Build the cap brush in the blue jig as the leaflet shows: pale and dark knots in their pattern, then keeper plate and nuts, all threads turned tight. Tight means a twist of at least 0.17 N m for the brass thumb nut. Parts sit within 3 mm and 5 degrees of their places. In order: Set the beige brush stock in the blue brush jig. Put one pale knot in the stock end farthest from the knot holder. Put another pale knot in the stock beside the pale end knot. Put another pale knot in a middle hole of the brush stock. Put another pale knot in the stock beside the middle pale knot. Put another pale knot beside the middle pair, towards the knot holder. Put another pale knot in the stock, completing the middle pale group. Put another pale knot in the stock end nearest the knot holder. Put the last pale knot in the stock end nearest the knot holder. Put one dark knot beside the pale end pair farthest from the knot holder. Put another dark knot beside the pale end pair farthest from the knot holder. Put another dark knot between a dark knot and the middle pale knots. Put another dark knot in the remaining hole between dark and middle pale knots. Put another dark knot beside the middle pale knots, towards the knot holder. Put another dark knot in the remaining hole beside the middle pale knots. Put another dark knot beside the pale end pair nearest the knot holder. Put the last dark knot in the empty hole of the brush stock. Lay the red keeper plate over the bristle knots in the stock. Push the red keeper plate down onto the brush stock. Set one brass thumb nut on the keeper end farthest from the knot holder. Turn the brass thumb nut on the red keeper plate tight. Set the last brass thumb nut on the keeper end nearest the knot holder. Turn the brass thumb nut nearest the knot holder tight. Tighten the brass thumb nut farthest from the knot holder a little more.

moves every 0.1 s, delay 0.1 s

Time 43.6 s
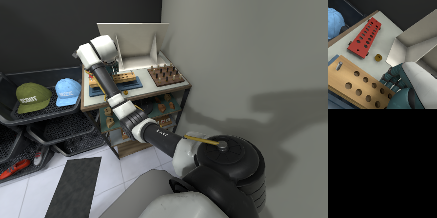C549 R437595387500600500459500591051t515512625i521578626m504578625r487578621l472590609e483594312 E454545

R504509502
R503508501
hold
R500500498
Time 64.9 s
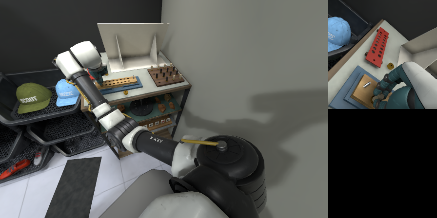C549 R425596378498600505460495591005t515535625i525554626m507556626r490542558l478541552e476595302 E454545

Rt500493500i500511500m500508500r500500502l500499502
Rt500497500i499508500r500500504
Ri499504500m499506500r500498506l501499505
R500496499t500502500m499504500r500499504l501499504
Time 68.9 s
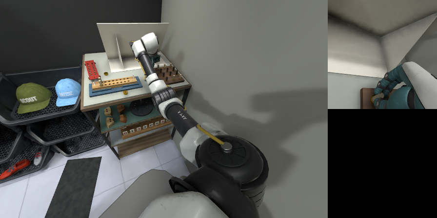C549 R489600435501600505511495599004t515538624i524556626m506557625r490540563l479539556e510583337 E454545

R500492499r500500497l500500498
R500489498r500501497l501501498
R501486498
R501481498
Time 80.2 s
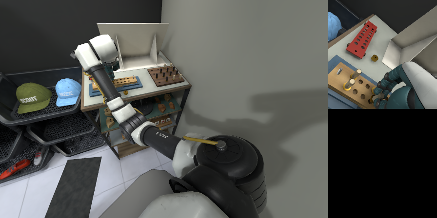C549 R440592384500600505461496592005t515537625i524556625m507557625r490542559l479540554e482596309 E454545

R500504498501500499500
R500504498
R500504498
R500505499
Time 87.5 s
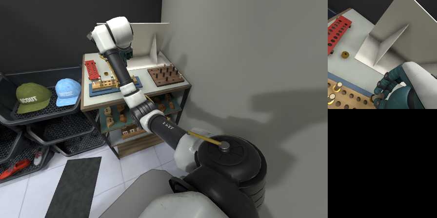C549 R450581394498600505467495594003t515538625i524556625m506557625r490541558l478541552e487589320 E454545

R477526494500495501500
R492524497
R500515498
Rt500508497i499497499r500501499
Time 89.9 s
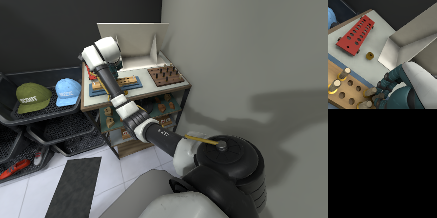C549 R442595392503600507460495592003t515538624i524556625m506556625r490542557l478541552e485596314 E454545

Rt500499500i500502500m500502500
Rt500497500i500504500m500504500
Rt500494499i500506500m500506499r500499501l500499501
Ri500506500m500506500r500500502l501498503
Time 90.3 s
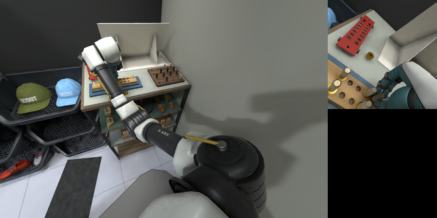C549 R442595392503600507460495592007t515536625i524558625m506558625r490542557l478541552e485596314 E454545

Rt500496500i500504500m500503500r501497504l500499503
Ri500501500r500499506
R500493499m500499500l500500502
R501481499
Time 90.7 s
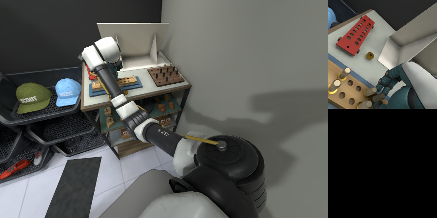C549 R442596392503600507460495592018t514531624i524563625m506563625r490540563l478540555e485595314 E454545

R506471503500501500500r500500502l500500502
R520472513500504501500r500500502
R533481523500507501500l500500502
R543490530500509501500
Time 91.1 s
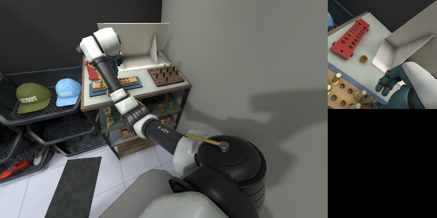C549 R446587395503600507463495593017t515531624i524563625m506563625r490540565l478540557e488590320 E454545

R546497532500509501500l501500501
R546500533500510501500
R545500533500510501500l501499501
R545499532500510501500
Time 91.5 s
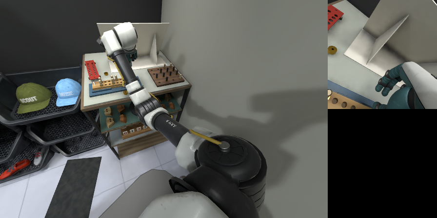C549 R464586408502600506476495597017t515531624i524563625m506563625r490540566l479540559e499589329 E454545

R546499532501509501500
R547500532501509501500
R547500533501510501500
R546500533500510501500
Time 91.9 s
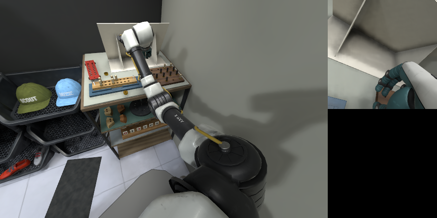C549 R482587422501600506489495599017t515531624i524563625m506563625r490540566l479539560e511585336 E454545

R546499533500510500500
R546499532501509501500
R545501531501509501500
R543505530501509501500
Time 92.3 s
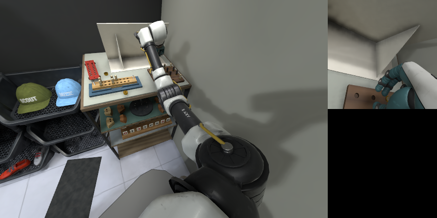C549 R500588436501600505502495600017t515531624i524563625m506563625r490540566l479539560e519578341 E454545

R536510525500508500500
R521515514
R508516505501502500500
R501510499
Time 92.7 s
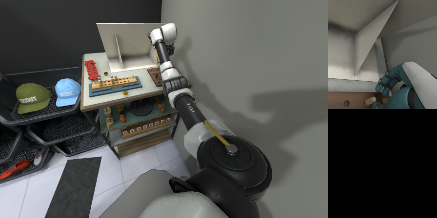C550 R512593444500600504510496599017t515531624i524563625m506563625r490540566l479539560e521573343 E454545

hold
hold
hold
R500508497t500504500i500497500m500497500
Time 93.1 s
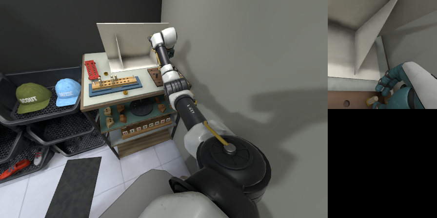C549 R512595445500600505511495599017t515531624i524563625m506563625r490540566l479539560e522574343 E454545

R500517497t500505500i500495500m500495500
R500515497t500505500
R500504498t500505500i500495500m500495500
Rt500505500i500495500m500495500
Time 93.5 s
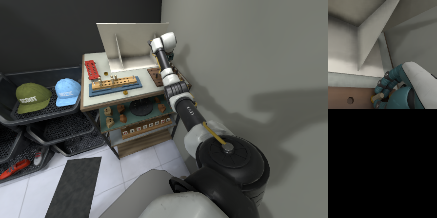C550 R512600444500600505511495599007t515536625i524558625m506558625r490540566l479539560e523578342 E454545

Rt500503500i500495500m500495500
Ri499499499m500499499
Rt501508497i499498498m500498498r500500498l500500499
R500497498t501510496r500500497l500500497
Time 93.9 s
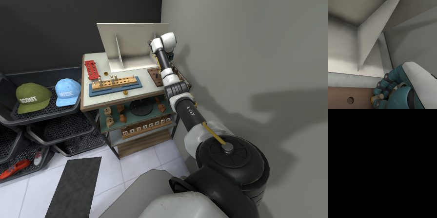C549 R512600445500600505511495599005t515537625i524556625m506556625r490540566l479539559e523578342 E454545

R500495498t501509497i499496499m500496499l501500497
R500492498i499495499r500500497
R500490498t501507498m500495498r500500497l501501498
R500488498l500500498
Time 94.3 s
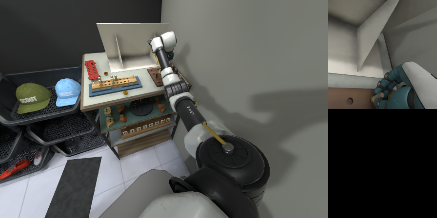C549 R512598445500600505511495599004t515537624i524556625m506556626r490540562l479539556e522577342 E454545

R500485498r500500497l500500498
R500477498l500500498
R499469496
R493461491500498500500t500508498m499497499r500501498l500501499
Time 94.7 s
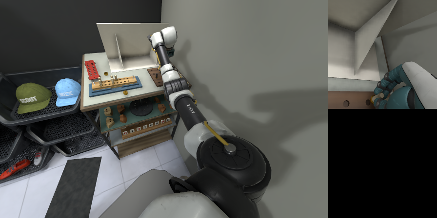C550 R512590444500600505511495599004t515537624i524556625m507555625r490540559l479539554e521572343 E454545

R484460484500496500500
R472471474500494499500
R462487466500492499500r500501499l500501499
R457498461500491500500
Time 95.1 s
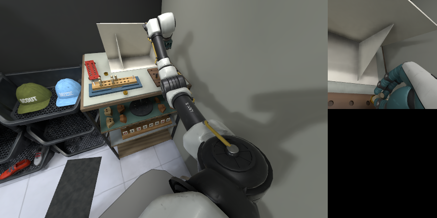C549 R503580436501600506504494600004t515538625i524556625m506556626r490541558l478540553e517574342 E454545

R456499461500490500500
R457499461499491500500
R457499461499490500500
R456499460499490500500
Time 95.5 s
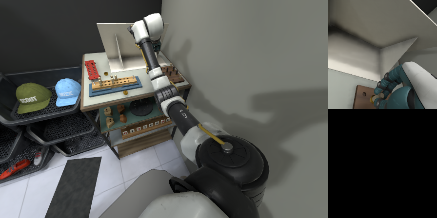C549 R485580421500600506491494599004t515538625i524556625m506556626r490542558l478541552e511583337 E454545

R456499461500490500500
R457498462500491500500
R457499461500491500500
R457498461500491500500
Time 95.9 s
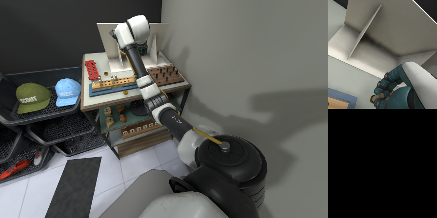C549 R470580408500600506479494598004t515538625i524556625m506556626r490542558l478541552e503588332 E454545

R457499461499491500500
R457498462499490500500
R458500463500491500500
R465510469500492500500
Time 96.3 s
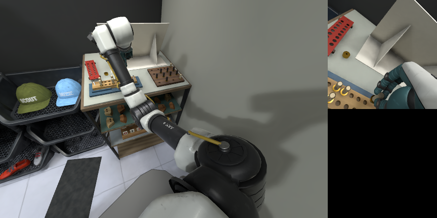C549 R451580392499600506466494594004t515538625i524556625m506556626r490542558l478541552e488591320 E454545

R475522477500494500500
R487527487
R495523494
R500513498
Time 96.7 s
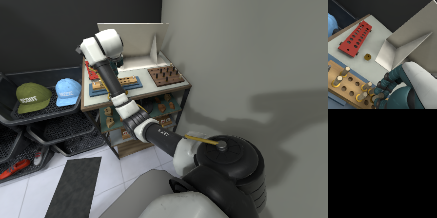C549 R445590386499600506461494592004t515538625i524556625m506556626r490542558l478541552e486597313 E454545

R500504499
hold
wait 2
R500499498
R500501498501500501500
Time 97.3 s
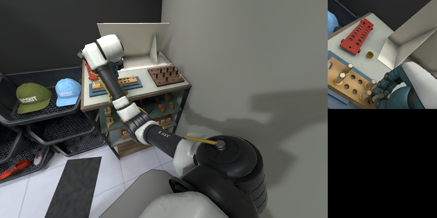C549 R444591386499600506461494592004t515538625i524556625m506556626r490542558l478541552e486598312 E454545

R500504498
R501505498501500501500
R500504498
R500504498
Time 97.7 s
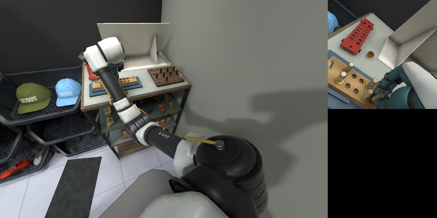C549 R445593386497600507461493592004t515538625i524556625m506556626r490542558l478541552e487600311 E454545

R500505498
R500504499
hold
R500498499
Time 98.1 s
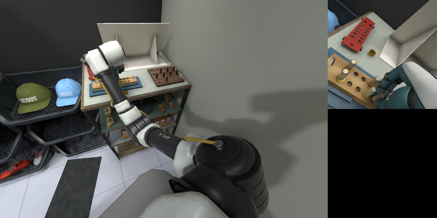C549 R444596386497600507461493592003t515538625i524556625m506556626r490542558l478541552e488601311 E454545

hold
hold
Rt500505498i499497499r500501500
Rt500502500i500499500m500499500r500501500
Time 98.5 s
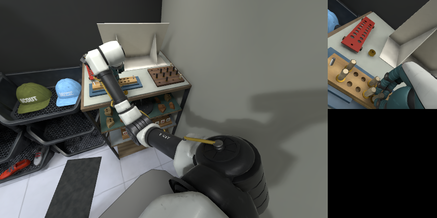C549 R444596386497600507461493592004t515537625i524556625m506556626r490542558l478541552e488601311 E454545

Rt500499500i500501500m500501500r500499500
Rt500497500i500504500m500504500r500499500
Rt500495500i500506500m500506500
Rt500494500i500507500m500507500r500499503l500499502
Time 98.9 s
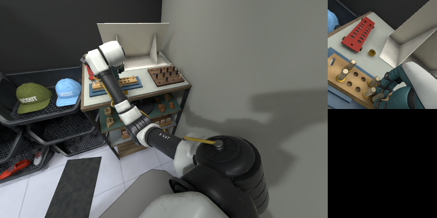C549 R444595386497600507461493592010t514535625i524560626m506559626r490541558l478541552e488601311 E454545

Rt500496500i500503500m500504500r500499506l501497503
Rl501499505
R500495498r500500504
R500484498l500500503
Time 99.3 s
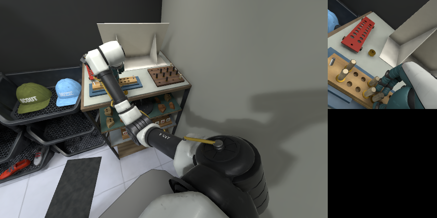C549 R444595386497600506461493592017t514531625i524563626m506563626r490540564l479539557e488601311 E454545

R504473500500501500500m501500500r500500502
R519471505500505500500l500500502
R536479510500509500500
R549488514500512500500l500500501
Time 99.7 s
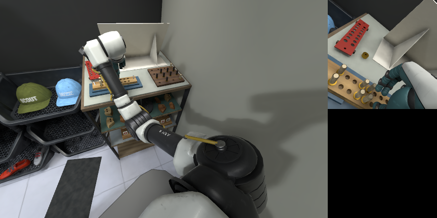C549 R451586388498600507466493594017t514531625i524563626m507563626r491540565l479539559e489597316 E454545

R553496515500514500500
R554499515500514500500
R554500515500514500500
R554499515500514500500
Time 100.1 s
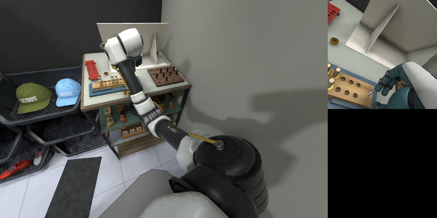C549 R472586394499600507485493599017t514531625i524563626m507563626r491540565l479539559e503600324 E454545

R554500516500515500500
R554500516499515499500
R554500515499514499500
R555499515500514500500
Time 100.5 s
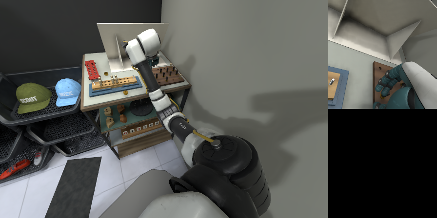C549 R494587401500600506505494600017t514531625i524563626m507563626r491540565l479539559e522600330 E454545

R554500515500514500500
R555500516500515500500
R554500516500515500500
R554499515500514500500
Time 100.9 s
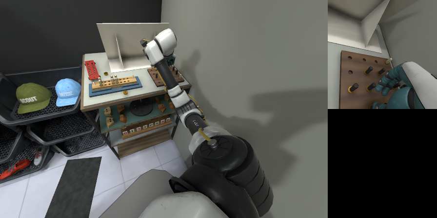C549 R515588408501600506524494597017t514531625i524563626m507563626r491540565l479539559e544595334 E454545

R552500515500514500500
R550503514500513500500
R543509512500511500500
R529514507500507499500
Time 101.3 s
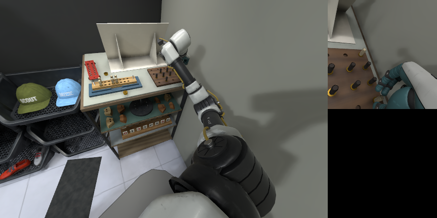C549 R535590414502600505541495591017t514531625i524563626m507563626r491540565l479539559e563587333 E454545

R513517503500504500500
R502512500
hold
hold
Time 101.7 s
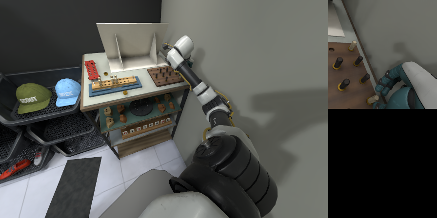C549 R538595415502600505544495590017t514531625i524563626m507563626r491540565l479539559e568586332 E454545

hold
R501499498t501502500i500498500m500498500
R500507499t501506500i500494500m500494500
R500515499
R500513499t500506500i500494500m500494500
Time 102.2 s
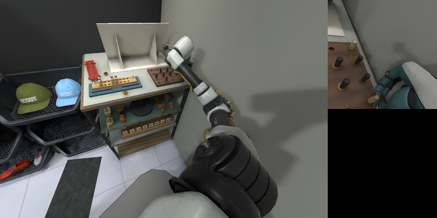C549 R538597415502600505544495590011t515534625i524559626m507560626r491540565l479539559e569587331 E454545

Rt500506500i500494500m500494500
Rt500501499i500498499m500499499
Rt500506497i499497498m499498498
Rt501509496i499497498m499497497r500500497l501500497
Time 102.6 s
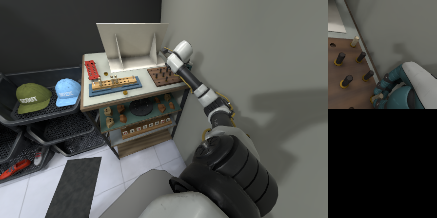C549 R538600415502600505544495590005t515536625i524556626m507556626r491540565l479539559e570587330 E454545

hold
R500496499t501507498m500497499
R500495499r500500497l500500498
R500493498l500500498
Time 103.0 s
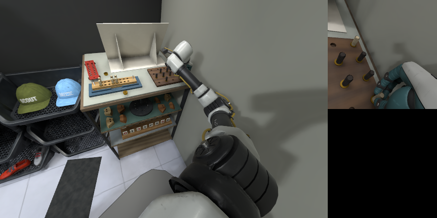C549 R538599415502600505544495590004t515538624i524556625m506556625r491540563l479539557e569587330 E454545

R500491498r500500497l500500498
R500487498r499501497l500501498
R500484499
R500477499
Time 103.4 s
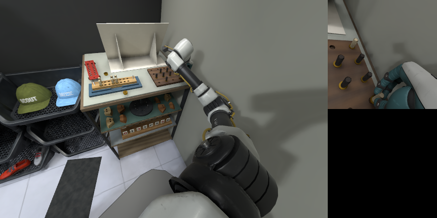C549 R538596415502600505544495590004t515538624i524556625m506556625r490540559l479540554e568586331 E454545

R498468498i499496499r500501499l500501499
R487461496500496499500
R473462493500492499500
R458474490500488500500
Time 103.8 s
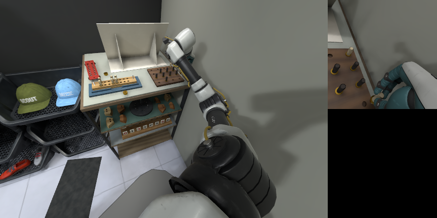C549 R535584415502600505541495591004t515537624i524556626m506556625r490541558l478541553e556586336 E454545

R448488487500485500500
R442497486500483500500
R441499486500482500500
R441498487500482500500
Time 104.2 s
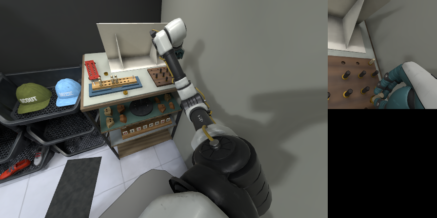C549 R515580410501600505522495597004t515537624i524556626m506556625r490541558l478541553e536591337 E454545

R442498487500482500500
R442498487500482501500
R442499486500482501500
R442499486500483500500
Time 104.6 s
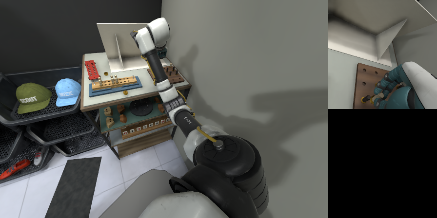C549 R492580406500600505497495600004t515537624i524556626m506556625r490541558l478541553e517593333 E454545

R441498486501483500500
R441498487501483500500i498495498r500501499
R443500487500483501500
R451510489500485501500
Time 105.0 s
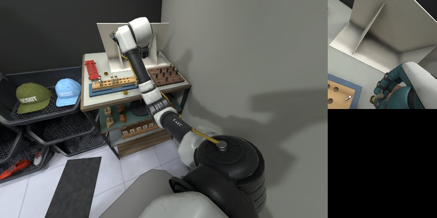C549 R469580401499600505474495596004t515537624i524556625m506556625r490542557l478541553e500591328 E454545

R464520491500489501500
R480526494500493500500
R493523497
R499514499
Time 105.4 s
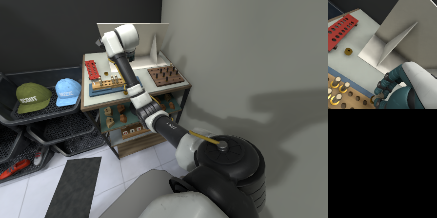C549 R456588398498600504460495592004t515537624i523556625m506556625r490542557l478541553e497595323 E454545

hold
hold
hold
R500499498
R501502498501501501500
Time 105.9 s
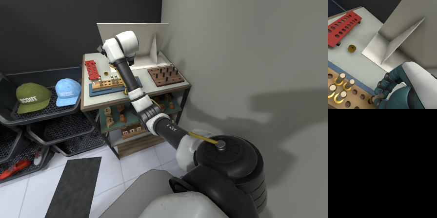C549 R456591398498600504460495592004t515537624i523556625m506556625r490542557l478541553e497596323 E454545

R501504498502501501500
R500505498
R500504498
R500504498
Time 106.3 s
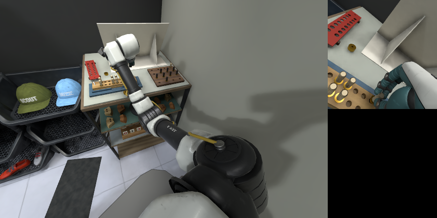C549 R456593398497600506461493592004t515537624i523556625m506556625r490542557l478541553e498599321 E454545

R500504499
R500503499
hold
hold
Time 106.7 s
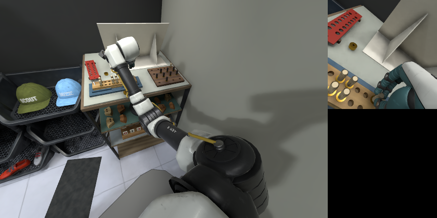C549 R456595398497600506461493592004t515537624i523556625m506556625r490542557l478541553e499600321 E454545

hold
Rt500503499i500498499m500499499
Rt499500500i500499500m500499500
Rt500498500i500502500m500502500
Rt500496500i500504500m500504500
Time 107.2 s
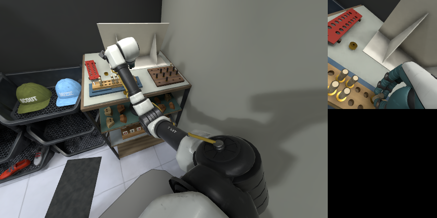C549 R456595398497600506461493592005t515536624i524556626m506556625r490542557l478541553e499600321 E454545

Rt500496500i500505500m500505500
Rm500504500
Ri500503500m500503500r500500502l500500502
Rt500499500m500502500r500497504
